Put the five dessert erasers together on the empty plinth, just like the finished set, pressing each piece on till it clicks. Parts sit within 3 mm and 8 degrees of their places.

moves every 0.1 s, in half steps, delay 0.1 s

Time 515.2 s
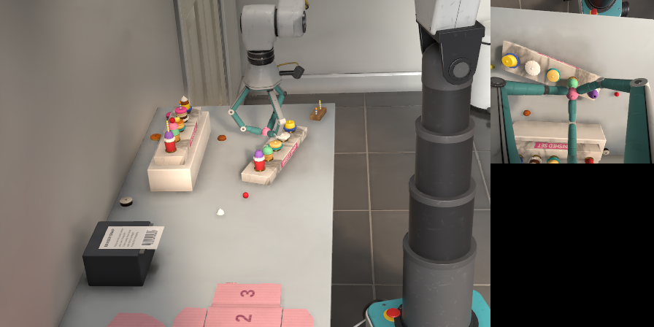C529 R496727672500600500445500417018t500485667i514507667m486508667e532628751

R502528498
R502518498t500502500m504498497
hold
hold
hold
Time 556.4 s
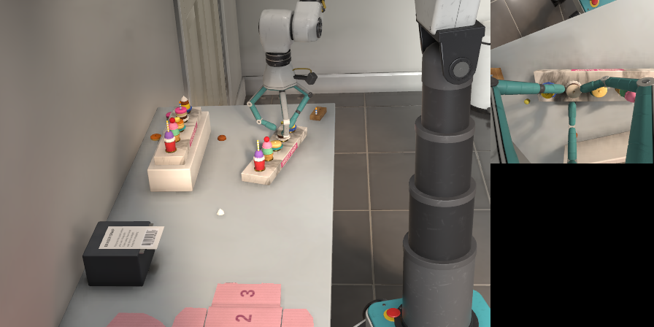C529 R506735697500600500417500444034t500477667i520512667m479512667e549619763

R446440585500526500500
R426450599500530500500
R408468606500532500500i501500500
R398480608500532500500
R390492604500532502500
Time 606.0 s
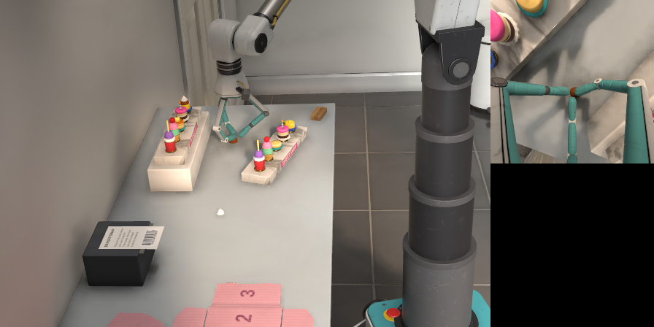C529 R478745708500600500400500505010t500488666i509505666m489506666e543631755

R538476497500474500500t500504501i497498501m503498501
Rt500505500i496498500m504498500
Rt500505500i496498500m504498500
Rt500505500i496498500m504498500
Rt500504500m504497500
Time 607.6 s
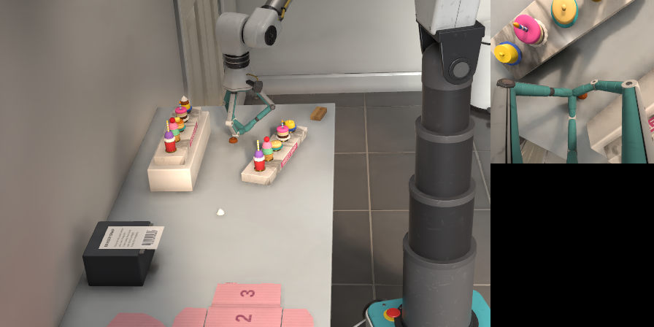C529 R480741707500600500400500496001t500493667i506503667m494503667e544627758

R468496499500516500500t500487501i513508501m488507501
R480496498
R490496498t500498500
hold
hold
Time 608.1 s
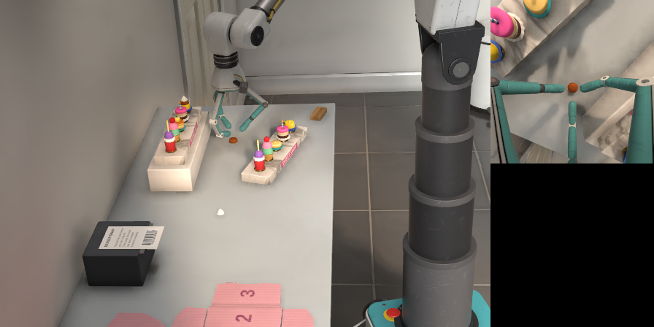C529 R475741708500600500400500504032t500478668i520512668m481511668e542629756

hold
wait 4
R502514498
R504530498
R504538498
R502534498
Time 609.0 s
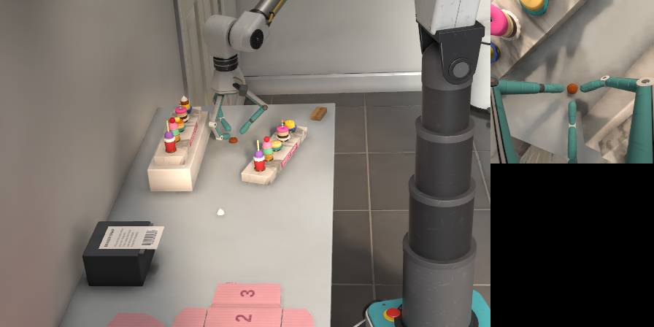C529 R475745707500600500400500504032t500477668i520512668m481511668e542631755

R502524500
R502516498
hold
hold
hold
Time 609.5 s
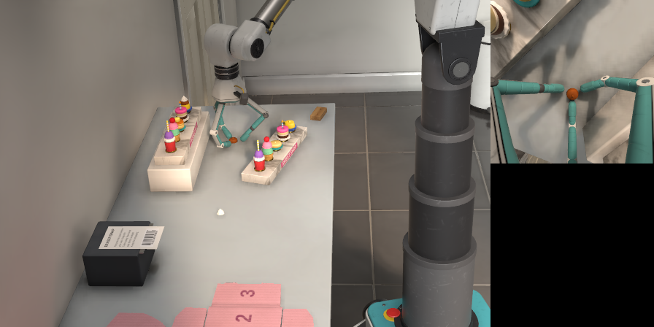C529 R475748707500600500400500504032t500477667i520512668m481511668e542633754

R502502498
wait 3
Rt500504501i496497500m504497500
hold
Rt500504501i496497500m504498500
Rt500504501i496498500m505498500
Rt500504501i495498500m504498500
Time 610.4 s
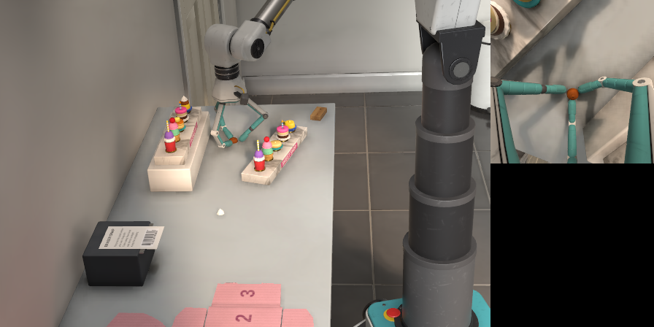C529 R475748707500600500400500504023t500482667i516509668m485509667e542633754

Rt500504501i495498500m504497500
Rt500500501i499500499m501499499
Rt500502498i497498497m504498497
Rt500503497i495497496m506497496
Rt500503498m505498497
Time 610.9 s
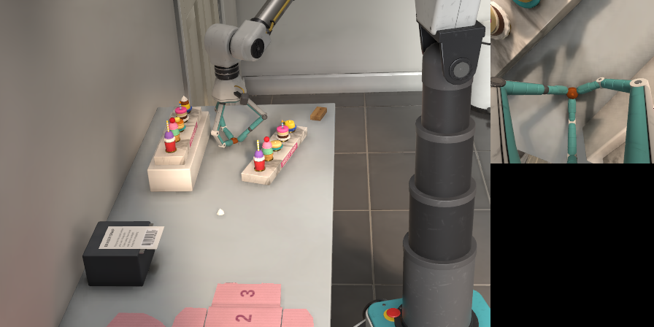C529 R475748707500600500400500504017t500485667i514508667m487507667e542633754

Rt500503499i495498498m505498498
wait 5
R502496500
R502494500
R502492500
R502490498
R502488498
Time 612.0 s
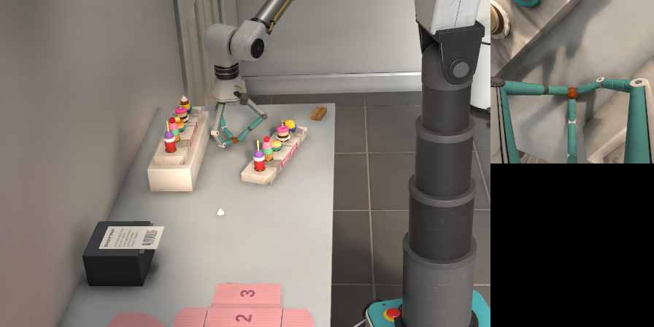C529 R475748708500600500400500504017t500485666i513508667m487507667e542633754

R502486498
hold
hold
hold
Rm506499498
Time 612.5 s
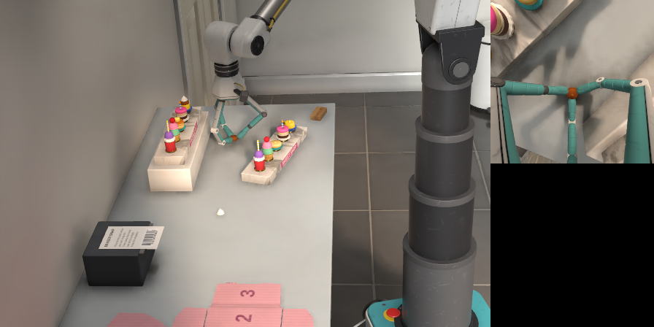C529 R475747708500600500400500504017t500485666i513508667m487507667e542632754

hold
hold
hold
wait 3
R504484498500498500500
R506470498500494500500
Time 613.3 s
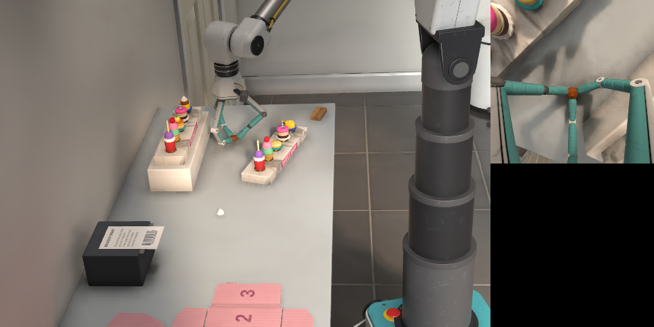C529 R475746708500600500400500504017t500485666i514508667m488508667e542632754

R520454498500482502500
R538446497500470500500
R554442497500458500500
R564442497500454500500
R568446497500452500500
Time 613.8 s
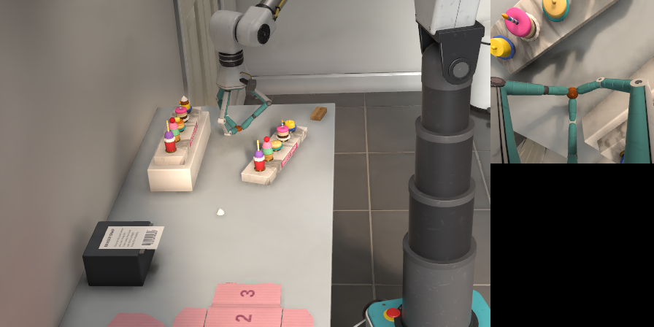C529 R479739707500600500400500491017t500485666i514508667m488508667e545626758

R570448495500452500500
R572450495500452500500t500502500m505497497
R572452495500450498500
R576454495500450498500
R576458495500452498500
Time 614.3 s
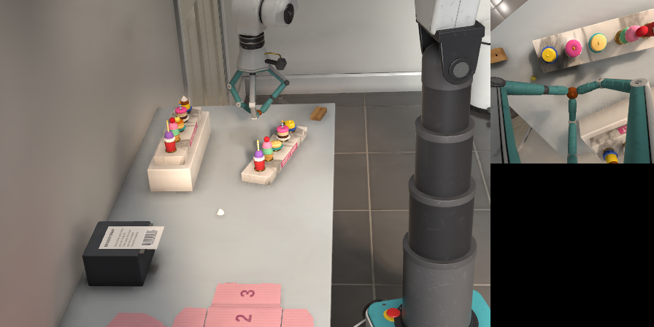C529 R492729707499600500409499459017t500485667i514508667m488507667e550615765

R578462494500452500500
R576468495500454500500
R568482497500458500500
R552496497500466498500
R532502497
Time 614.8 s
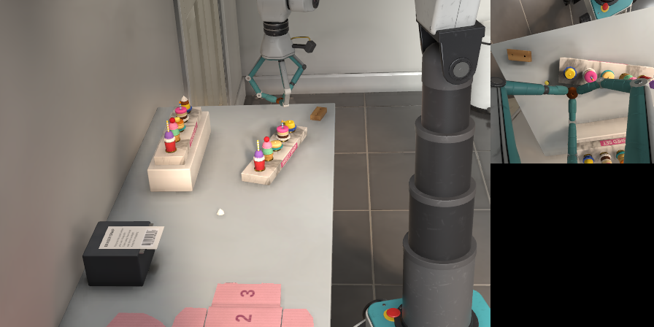C529 R507722706500600500427500431017t500485667i513508667m488507667e556604769

hold
R508500498500496500500
hold
hold
R502498498
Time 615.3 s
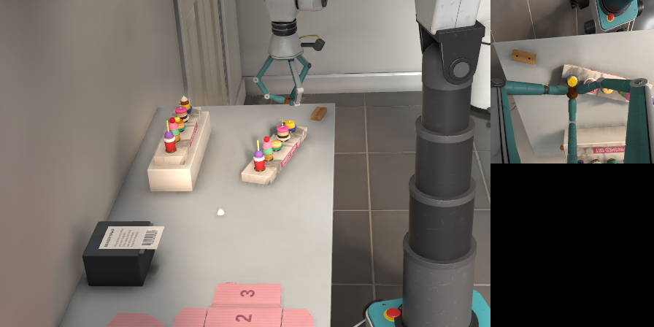C529 R511723706500600500434500425017t500485667i513508667m488507667e557603769

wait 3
R502514498
R500532498
R502552498
R502562498
R502556498
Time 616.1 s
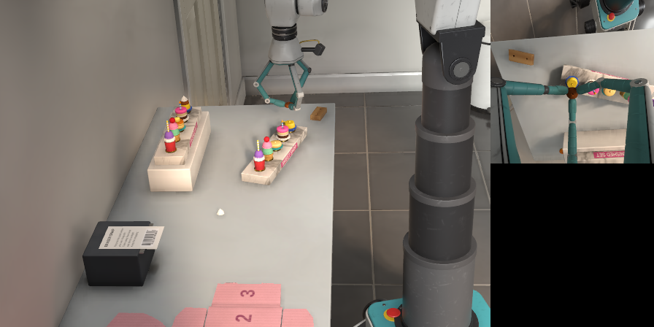C529 R511728706500600500434500425017t500485667i513508667m488507667e556608768

R502542498
R502528498
R502516498
hold
R502502498
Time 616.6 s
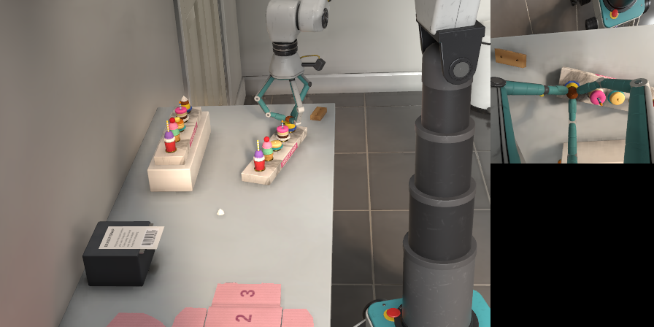C529 R511736706500600500434500425017t500485667i513508667m488507667e555612767

hold
hold
R502504498t500504498i494497498m506497497
R502510498t500504497i494497497m507497496
R502510498i493497497
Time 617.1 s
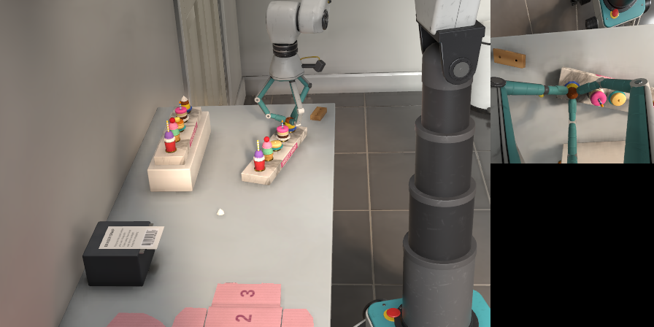C529 R511736706500600500434500425017t500485667i513508667m488507667e555612767

Rt500504498
hold
hold
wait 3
R502498500t500502499i497498499m504498499
R502494500t500499500i499500500m501500500
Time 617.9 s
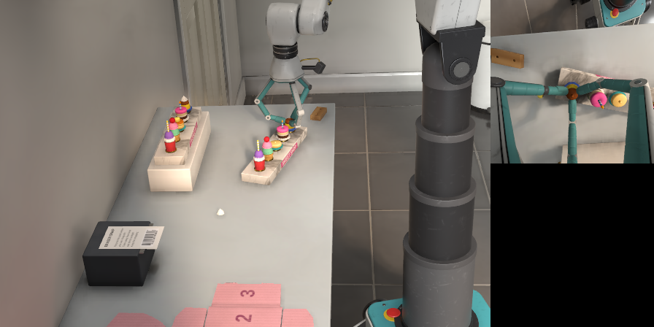C529 R511737706500600500434500425016t500485666i513508667m487508667e555613767

Ri501500500m499500500
Rt500498500i502501500m498501500
R502492498t500498500i502501500m498501500
R502486500t500497500i502502500m498502500
R500476502500498500500i503502500m497502500
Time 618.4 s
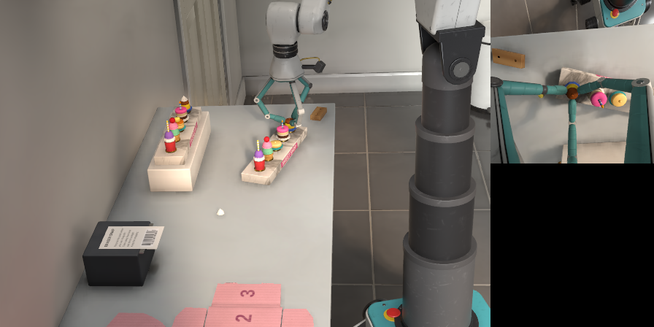C529 R511737706500600500434500425022t500482666i515509667m485509667e555613767

R496468508500494500500t500497501m497502500
R477464528500482500500t500493501i506503500m494503500
R453464553500470500500t500494501
R427466567500458500500
R407470572500452500500
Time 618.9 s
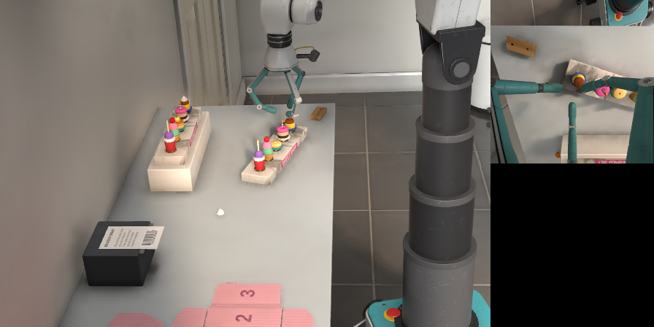C529 R506731711500600500442500418037t500475667i522513667m479513667e556607768

R397474566500448500500
R389476560500448502500
R385480554502448502500
R383482548502448502500
R381484544502448500500e452536477
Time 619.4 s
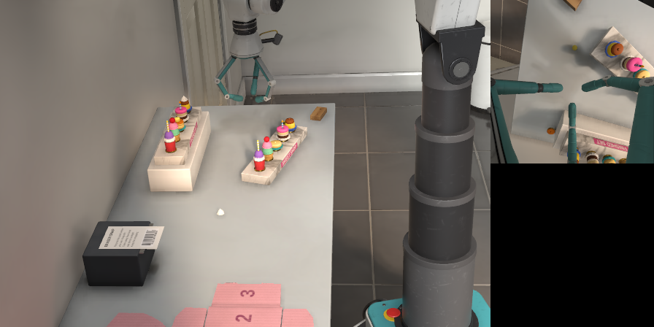C529 R485727724500600500473500404038t500475667i522513667m478513667e552606767

R379486538500448500500
R377490532500446500500
R374494526500446500500
R374498518502446502500
R372502511502448502500
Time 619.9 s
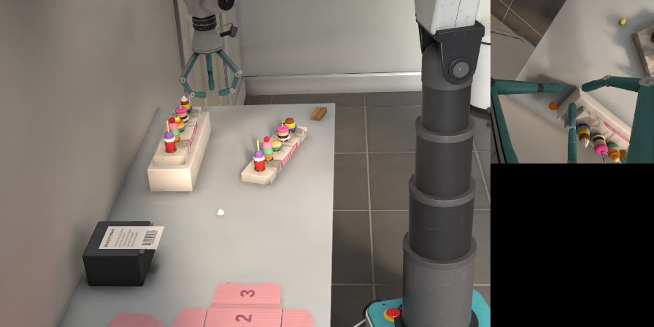C529 R461725732501600499509499400038t500475667i522513667m478513667e542615762

R374510500502448502500
R382524492502450502500
R410550486502458502500
R442572485502468502500
R472576489
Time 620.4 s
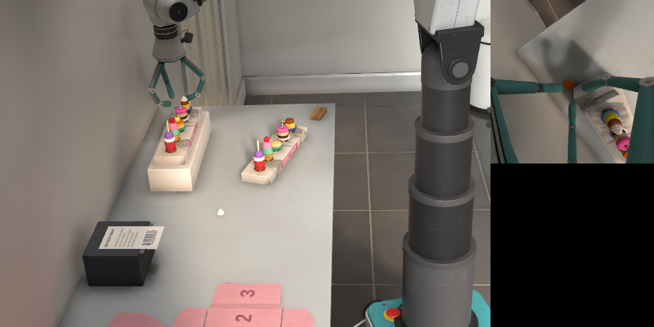C529 R437731732501600500541499409038t500475667i522513667m478513667e525626748

R492564494
R500540498
hold
hold
hold
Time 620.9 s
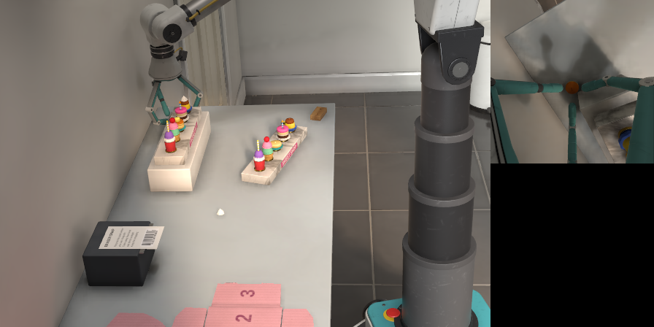C529 R435741731500600500546500411038t500475667i522513667m478513667e520632740

R502496496500500500500
hold
hold
R502496498
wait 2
R502512500
R500528500
R500536500
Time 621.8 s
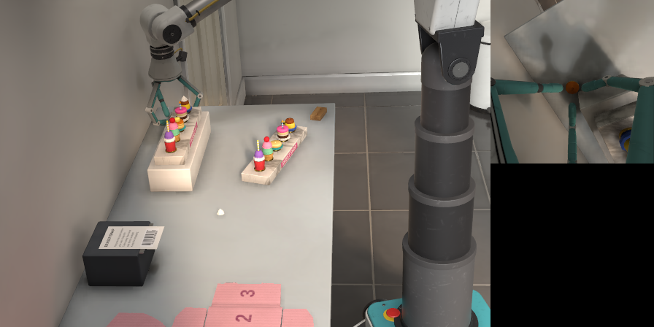C529 R435742731500600500546500411038t500475667i522513667m478513667e520632740

R502534500
R502524498
R504516498
hold
hold
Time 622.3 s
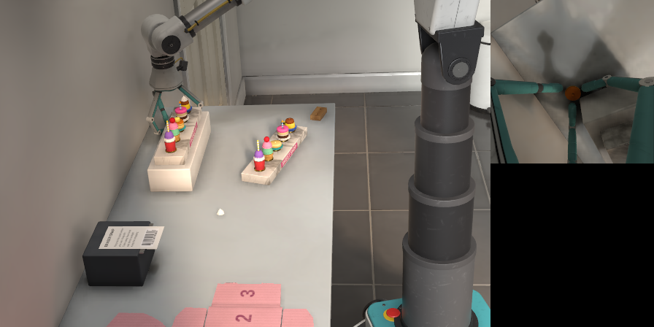C529 R434748731500600500546500411038t500475667i522513667m478513667e518636736

hold
Rt500504500i496498500m504498500
hold
Rt500504500i496498500m504498500
Rt500504501i496498501m504498501
R502498498t500504501i496497501m504498501
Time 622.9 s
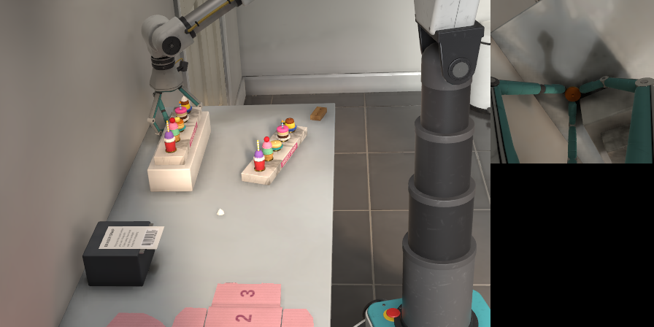C529 R434748731500600500546500411028t500479667i518511667m482511667e518636736

Rt500504501i500499500m504497500
Rt500501499i498499498m502498498
Rt500503497i494497496m505497496
hold
Ri495497498m504498498
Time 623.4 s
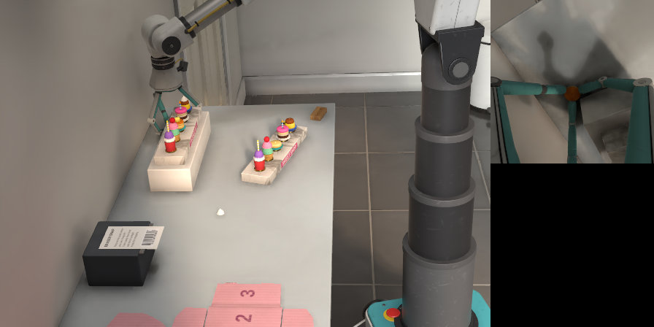C529 R434748731500600500546500411024t500481666i516510667m484509667e518636736

Rt500503499
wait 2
R504494498
R504492498
R504488498
R502484500
R502472500
R502458500e500478516
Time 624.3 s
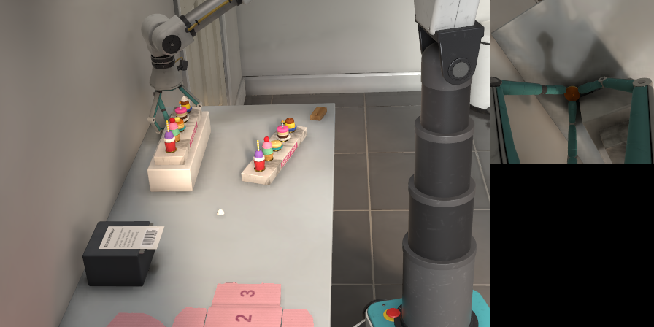C529 R435747731500600500546500411024t500481666i516509667m484509667e519635737

R502428498
R504402498
R512376492500504500500
R526368481500508500500
R551376463498512500500
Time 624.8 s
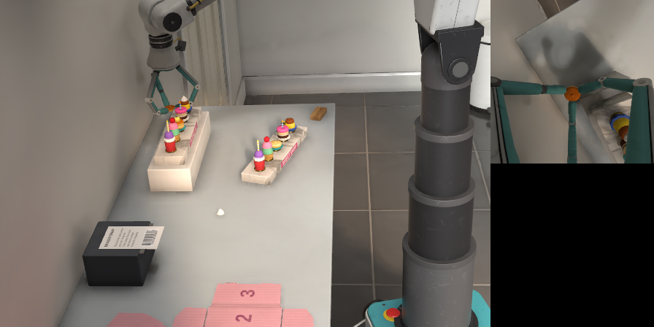C529 R436729731500600501545501411024t500481666i516509667m484509667e523626746

R577394444498514500500
R601420428500516498500
R614440420500518498500
R620460414500518498500
R622472412498518498500
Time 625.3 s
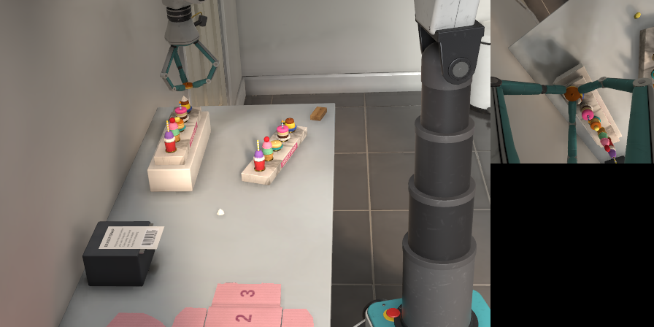C529 R453713718499600501535501406024t500481666i516509667m484509667e534617757

R624484410498518498500
R626492410498518498500
R626502410498518498500
R624508412500518498500
R624518412500518498500e520506508
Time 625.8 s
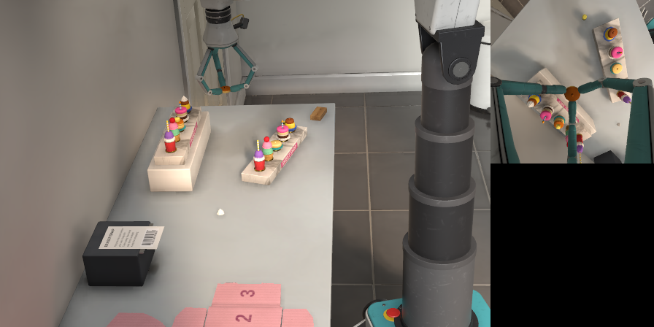C529 R478712700500600500523500403024t500481666i516509667m484509667e541615761

R620528414500516500500
R612542420498516500500
R597552430498514500500
R571554449498512498500
R543548467500510498500
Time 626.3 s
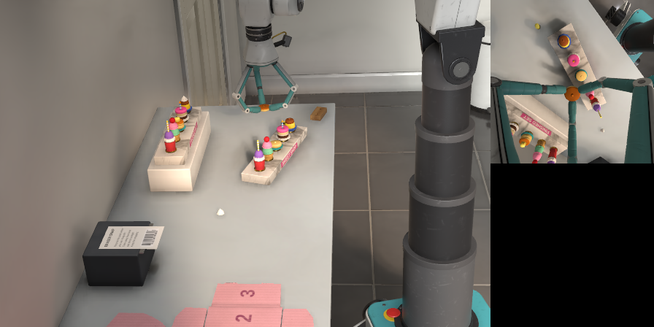C529 R497719686500600500513500401024t500481666i516509667m484509667e543620761

R522532484
hold
R504506498
hold
hold
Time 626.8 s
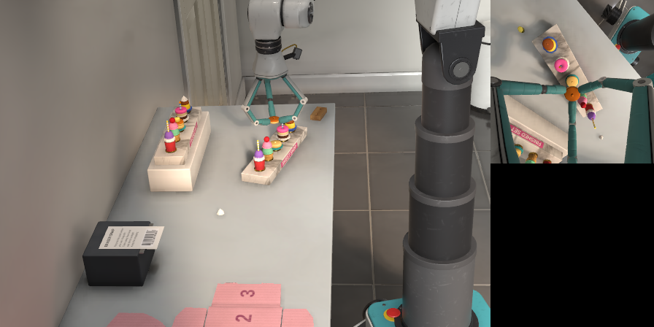C529 R501724683500600500510500400024t500481666i516509667m484509667e544625759

hold
hold
hold
R502498498500500502500
hold
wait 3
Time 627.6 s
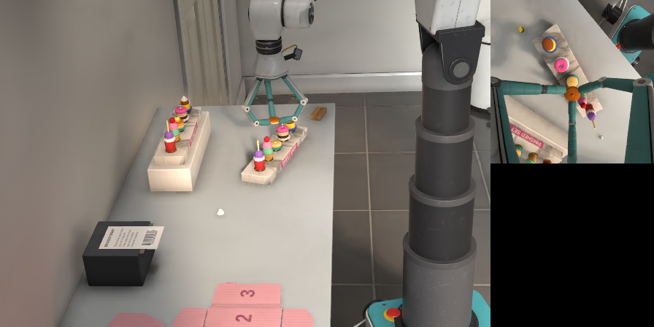C529 R501725683500600500510500400024t500481666i516509667m484509667e544625759

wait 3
R502514498
R502532500
R502554500
R500562500
R500556500
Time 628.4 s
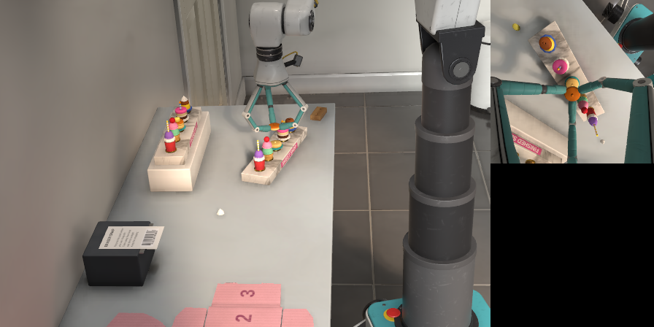C529 R501731684500600500510500400024t500481666i516509667m484509667e544628757

R502542498
R502528498
R502516498
R502508498
hold
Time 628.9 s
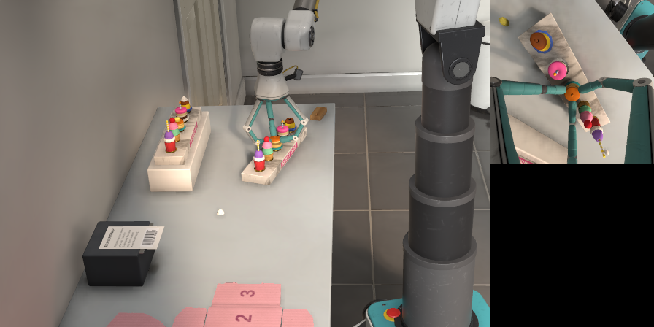C529 R500738684500600500510500400024t500481666i516509667m484509667e544631756

hold
hold
R502504498t500506497i494496497m506497498
R502510498t500507496i492495496m507496497
R502510498
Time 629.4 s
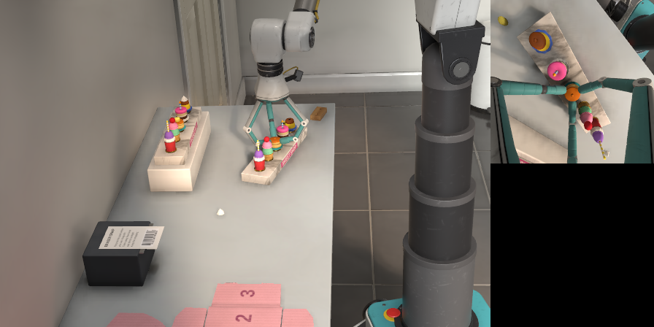C529 R500738684500600500510500400023t500482666i516509667m485509667e544631756

Rt500506497
hold
hold
R504500498t500503499i496497499m504498499
R504496498t500501500i499500500m501500500
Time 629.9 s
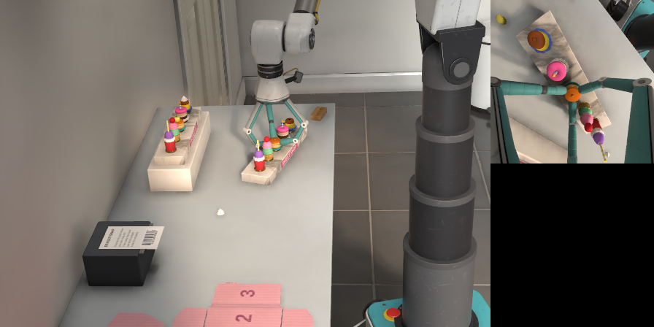C529 R500739683500600500510500400023t500482665i516509666m485509667e544632755

R504494500t500499500i501500500m499500500
Rt500498500i501501500m499501500
R502492498t500498500i502501500m498501500
R502488498t500497500i502501500m498501500
R502478500500502500500t500498500i502501500m498501500
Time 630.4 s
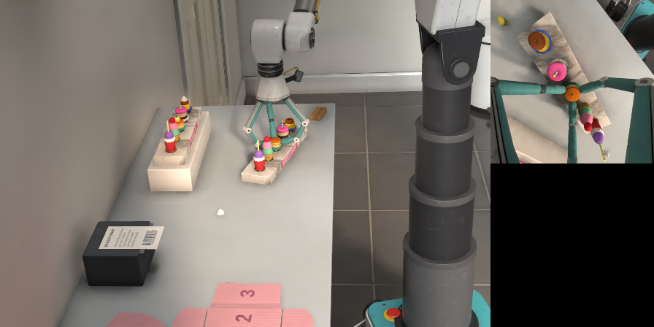C529 R501738684500600500510500400029t500479666i519511667m482511667e544631756

R502466504500504500500t500501502i498499501m502499501
R504448516500508500500t500503502i496498501m504498501
R507434534500512500500t500504501m503498500
R511438568500518500500t500502499i498498498m502498498
R518454596500520500500t500505498i495497497m506497497
